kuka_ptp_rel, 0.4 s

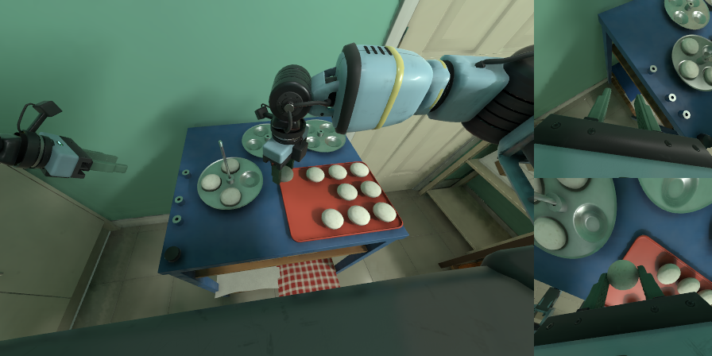R joints 130 26 -100 101 -83 83 -152, 495 -91 889, 0 -1 -100, 72 -70 0, 50. L joints 120 73 -92 106 98 -52 -15, 561 337 909, 43 -42 -80, -70 -72 0, 42. Torso joints 357. Base. Camera 205 -10 1250, 60 -8 -79, -13 -99 0

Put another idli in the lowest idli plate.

R: PTP_REL {A1 -1.40, A2 -13.87, A3 1.95, A4 -15.87, A5 0.96, A6 1.67, A7 -1.77}
R: GRIP(48.2)
L: PTP_REL {A1 0.03, A2 -0.01, A3 0.00, A4 0.06, A5 -0.06, A6 -0.02, A7 0.10}
